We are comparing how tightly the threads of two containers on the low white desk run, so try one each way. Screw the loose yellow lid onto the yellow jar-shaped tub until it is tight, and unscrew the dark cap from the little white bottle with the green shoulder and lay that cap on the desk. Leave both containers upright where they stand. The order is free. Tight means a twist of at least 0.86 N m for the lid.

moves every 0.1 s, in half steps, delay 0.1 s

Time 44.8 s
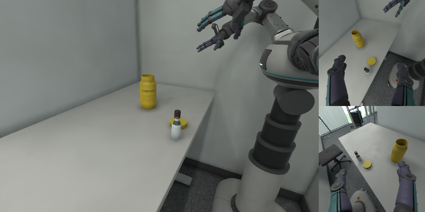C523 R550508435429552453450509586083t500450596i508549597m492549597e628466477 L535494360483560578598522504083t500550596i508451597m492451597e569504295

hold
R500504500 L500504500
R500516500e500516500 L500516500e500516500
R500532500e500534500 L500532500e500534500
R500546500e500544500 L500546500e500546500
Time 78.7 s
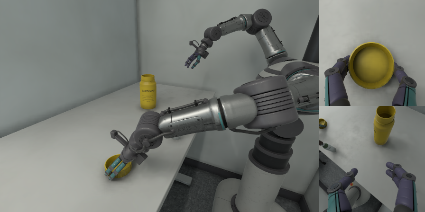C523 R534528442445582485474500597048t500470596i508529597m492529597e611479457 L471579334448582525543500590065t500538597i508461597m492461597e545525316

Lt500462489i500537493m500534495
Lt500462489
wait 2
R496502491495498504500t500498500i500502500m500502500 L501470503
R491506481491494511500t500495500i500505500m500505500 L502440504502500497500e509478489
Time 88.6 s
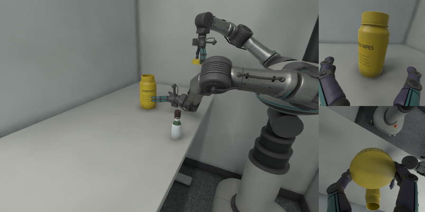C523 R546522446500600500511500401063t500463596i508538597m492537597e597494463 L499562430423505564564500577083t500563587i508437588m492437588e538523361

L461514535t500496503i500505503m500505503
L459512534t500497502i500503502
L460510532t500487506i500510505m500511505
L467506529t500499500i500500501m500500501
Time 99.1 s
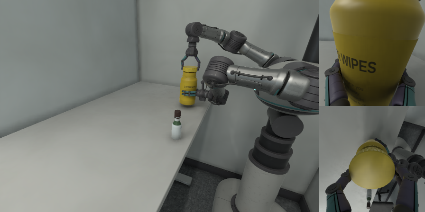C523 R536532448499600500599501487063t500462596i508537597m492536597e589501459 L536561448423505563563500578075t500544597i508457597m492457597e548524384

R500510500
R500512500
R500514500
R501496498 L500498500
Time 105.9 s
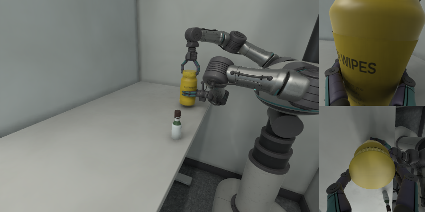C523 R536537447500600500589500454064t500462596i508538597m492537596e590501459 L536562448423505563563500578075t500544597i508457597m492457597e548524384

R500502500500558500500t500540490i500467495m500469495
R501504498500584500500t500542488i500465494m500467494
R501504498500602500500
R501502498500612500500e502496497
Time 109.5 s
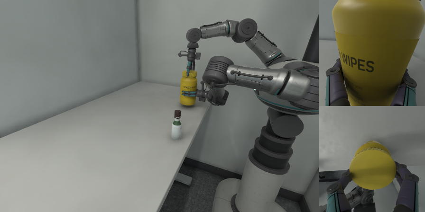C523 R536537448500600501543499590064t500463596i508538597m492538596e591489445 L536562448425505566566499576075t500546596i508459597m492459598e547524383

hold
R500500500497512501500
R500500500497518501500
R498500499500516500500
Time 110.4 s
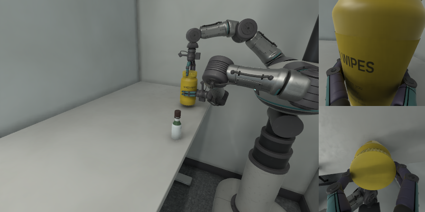C523 R536537448500600502549498587064t500463596i508538597m492538596e591489445 L536562448426505567567499574075t500546596i508459597m492460598e547524383

Rt500499500i500501500m500500501
Rm500500501
Rt500499500i500501500m500500501
Rt500499500i500501500m500499500
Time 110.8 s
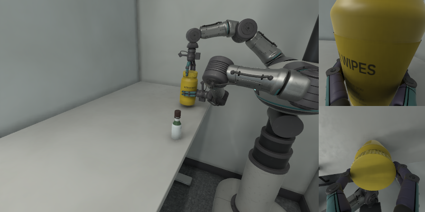C523 R536537448500600501550499586067t500462596i508540596m492541596e591490444 L536562448425505566566499575076t500546596i508459597m492459598e547524383

Rt500497500i500503500m500502500
Rt500493500i500507501m500505500
Ri500507500m500506500
Ri500503500m500503500
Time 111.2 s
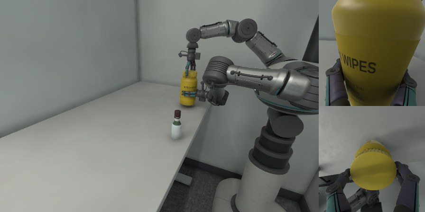C523 R536537448500600501551499586074t500458596i508544597m492543596e591490444 L536562448424505565565499576076t500546596i508459597m492459598e547524383

Rt500499500i500499500m500499500
Ri500498500
Ri500498500
hold
Ri500499500
R500496500t500498500i500501500m500502500 Lt500461501
R500472500i500503500m500503500
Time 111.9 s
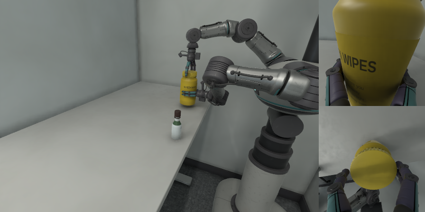C523 R536537448500600501551499586079t500454596i508545597m492544596e591490445 L536562448424505564564499576076t500546596i508459597m492459598e547524383

R500448500t500498500
R503444499
R503456499 L496498500
R501474498 L471498497
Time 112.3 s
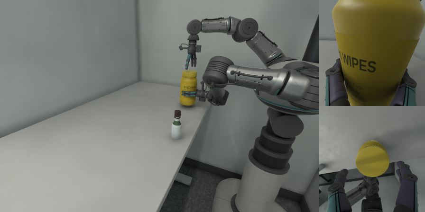C523 R536529448500600501552499586083t500452596i508548597m492547596e591489443 L536562448424505564564499576076t500546596i508459597m492459597e547524383

L441496494
L418496489
L405494488
L398494489
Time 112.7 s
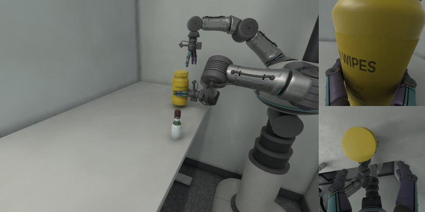C523 R536526447500600501551499586083t500452596i508548597m492547596e591489443 L522561447424505564564499576076t500546596i508459597m492459597e545523379

L396494488
L398494489
L400496488499502502500
L407496489
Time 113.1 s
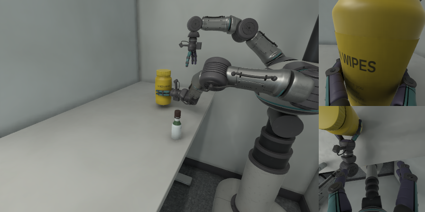C523 R536526447500600501551499586083t500452596i508548597m492547596e591489443 L500560445424505565565499576076t500546596i508459597m492459597e542524374

L417500491
L439512494
L461524496
L481526496
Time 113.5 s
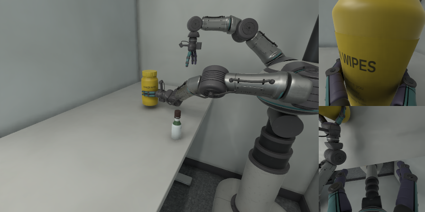C523 R536526448500600501551499586083t500452596i508548597m492547596e591489443 L485562443424505565565500576075t500546596i508459597m492459597e542530374

L496524500498498499500
L500514500
hold
hold
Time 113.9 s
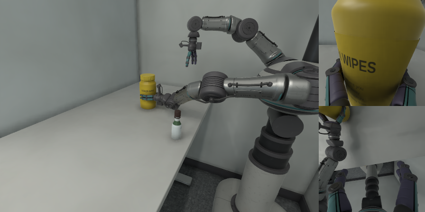C523 R536526448500600501551499586083t500452596i508548597m492547596e591489443 L483566443424506564565501576075t500546596i508459597m492459597e543535376

Lt500470502i500523500m500528499
Lt500490502i500508501m500510501
Lt500501500i500500501m500500501
Li500500501m500500501
Lt500501501i500500501m500500501
Lt500500501
Lt500501501i500499501m500499501
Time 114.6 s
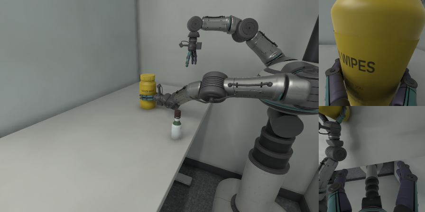C523 R536526447500600501551499586083t500452596i508548597m492547596e591489443 L483566443424506564565501576082t500549595i508455597m492455597e543535376

Lt500503499i500494499m500494499
Lt500503498i500493498m500493498
Li500494498m500494498
Lt500501500i500498499m500498499
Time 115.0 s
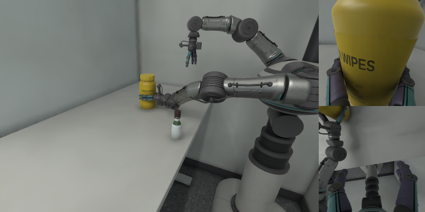C523 R536526447500600501551499586083t500452596i508548597m492547596e591489443 L483566443424506564565501576083t500552595i508450596m492450597e543535376

Lt500499501
Lm500501500
hold
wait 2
R498508487493492508500 L519496483t500503498i500497498m500497498
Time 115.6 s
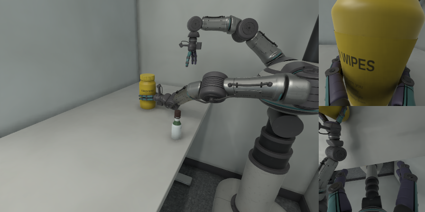C523 R536526448500600501551499586083t500452596i508548597m492547596e591489443 L483566443424506564565500576083t500552595i508448595m492449596e543535376

R497520470485482514500 L539486465t500505497i500495497m500495497
R495532453479470525500 L552462447500502500500
R492540438475462532500e527484532 L554438435500506500500
R491546428474456540500 L547412432500508500500
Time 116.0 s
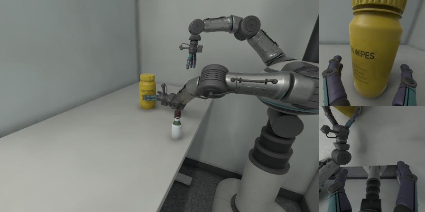C523 R535530442491599491540512591083t500452596i508548597m492547596e595486445 L490562437424506565565501576083t500556593i508445593m492445594e539527368

R491550425474456545500 L533398431500510500500
R492552423476456549500 L526404420498514499500
R490552422479458552500 L526422404498520499500
R490552422481460556500 L529454387501522498500
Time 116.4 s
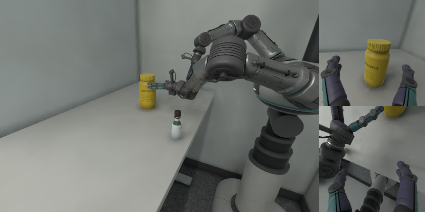C523 R532541426467589467502535593083t500452596i508548597m492547596e598486453 L497543421429506570570501571083t500557592i508444593m492444593e539508347

R489552424485464558500 L529480378503524499500
R489552424485468561500 L529494383502522501500
R489552424487470562500 L527500395503520502500
R490548427490474561500 L522500415503516502500
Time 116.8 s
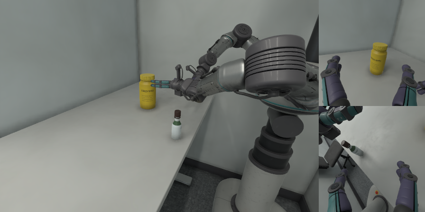C523 R530550411449569448465539585083t500452596i508548597m492547596e593496459 L503536400440506580580500560083t500557592i508444593m492444593e548511316

R489546431494480559500 L516502433503512502500
R489544436495484557500e458578473 L509502457
R490542438494488554500 L502502480
R493536445495490548500
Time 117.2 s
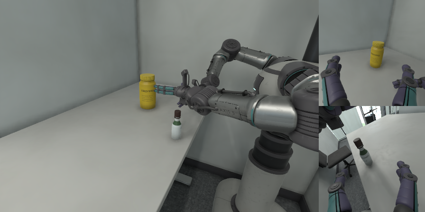C523 R527561394435536433435519574083t500452596i508548597m492547596e583513457 L507537382449503586586500551083t500557592i508444593m492444593e560525300

R494530455497494540500 L500498500
R496520472498496527500
hold
R501500498499500502500
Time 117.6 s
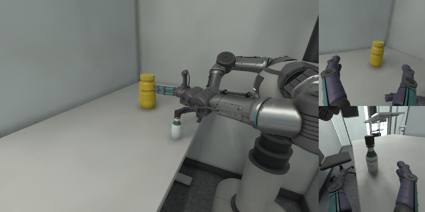C523 R526567384431514429428500570083t500452596i508548597m492547596e579526451 L507537382449503586586500551083t500557592i508444593m492444593e560525300

hold
R500500500t500501500i500499500m500498500 L500500500
R492506493t500505500i500496500m500495500
R481514482t500508500i500493500m500492500
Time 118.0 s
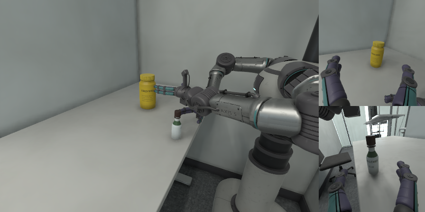C523 R526567384431513429428500569083t500452596i508547597m492547596e579526451 L507537382449503586586500551083t500557592i508444593m492444593e560525300

R470518471t500510500i500490500m500490500
R465518465t500510500i500489500m500489500
R467514465t500508500i500491500m500494500
R472510469501502498500i500496500m500495500
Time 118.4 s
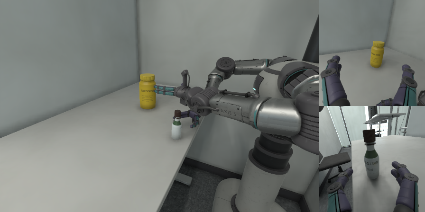C523 R520571378431514429428500569063t500463596i508537597m492536596e577532444 L507537382449503586586500551083t500557592i508444593m492444593e560525300

R475506476t500500501
R481504482t500507501i500490500m500488500
R488502488t500497500i500499500m500499501
R496500495t500500499m500501500
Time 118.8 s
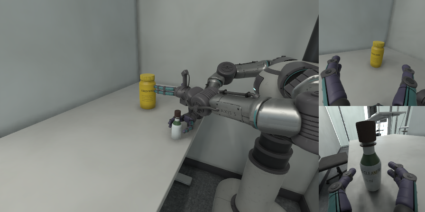C523 R515573373431514429429500570053t500467597i508532597m492530597e576536437 L507537382449503586586500551083t500557592i508444593m492444593e560525300

Ri500503500
Rt500501499
Rm500499500
R502498501t500504500i500496500m500495500
R503498502499498502500t500507500i500493500m500492500
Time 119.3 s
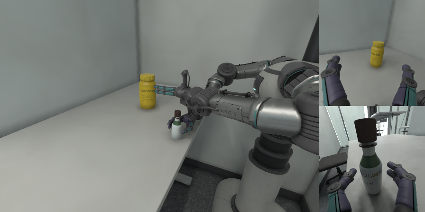C523 R514573372431514429429500570052t500468596i508531597m492530597e576536436 L507537382449503586586500551083t500557592i508444593m492444593e560525300

R503500502t500510500i500490500m500490500
Rt500510500i500489500m500489500
Rt500510500i500488500m500490500
Rt500505500i500494500m500495500
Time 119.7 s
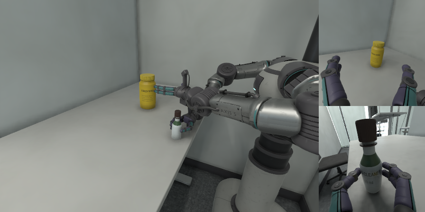C523 R515573373431514429428500569032t500478596i508521597m492520597e576536437 L507537382449503586586500551083t500557592i508444593m492444593e560525300

Rt500503499i500498499m500498499
Rt500518494i500487496m500487496
Rt500530485i500477490m500477490
Rt500534478i500472486m500472486
Rt500533479
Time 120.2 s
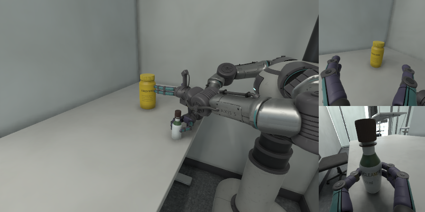C523 R515573373431514429428500569027t500480596i508519597m492518597e576536437 L507537382449503586586500551083t500557592i508444593m492444593e560525300

Ri500472486m500471486
Rt500532480
hold
Lt500496502m500501500
L502514501t500492504i500504502m500505502
L502534504498500499500t500490504i500507504m500508504
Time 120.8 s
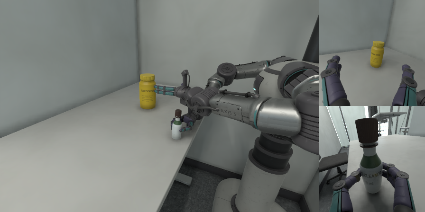C523 R515573373431514429428500569026t500481595i508518597m492519596e576536437 L507537382449503586586500551083t500557592i508444593m492444593e560525300

L503544506t500489502i500510504m500510503
L503542506t500492501i500511503m500509502
L502528504i500510501m500509501
L502512501t500497500i500510500m500509500
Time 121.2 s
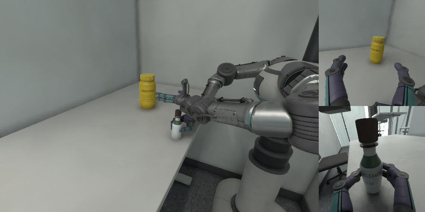C523 R515573373431514429428500569026t500481595i508518597m492519596e576536437 L507545383449503586586500551079t500544596i508453597m492454596e558525302

Lt500495500i500510500m500511500
Lt500492500i500511500m500511500
Lt500493500i500511500m500511500
Lt500493500i500505500m500506500
